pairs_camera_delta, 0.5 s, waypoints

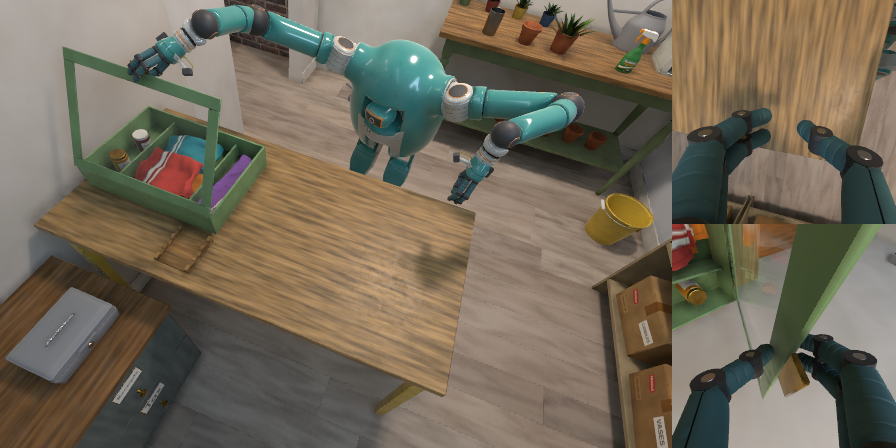R -552 -416 967, -81 58 5, 6 17 -98, 18, tips 0 -18 146, 12 17 147, -12 17 147. L 375 -93 1089, -34 62 70, 26 -66 71, 25, tips 0 22 146, 12 -20 147, -12 -21 146. Base. Camera 1021, 9 -57 -81

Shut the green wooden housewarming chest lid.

R: position x=+11 y=-16 z=+41 rotation rx=-3.4 ry=+4.5 rz=-1.8 grip=-1 thumb thumb_x=+0 thumb_y=+0 thumb_z=-1 index index_x=+0 index_y=+0 index_z=+0 middle middle_x=+0 middle_y=+0 middle_z=+0 | L: position x=+0 y=+0 z=+0 grip=+1 thumb thumb_x=+0 thumb_y=+0 thumb_z=+0 index index_x=+0 index_y=-1 index_z=+0 middle middle_x=+0 middle_y=+0 middle_z=+1 | base forward=+0 left=+0 turn_left=+0.0
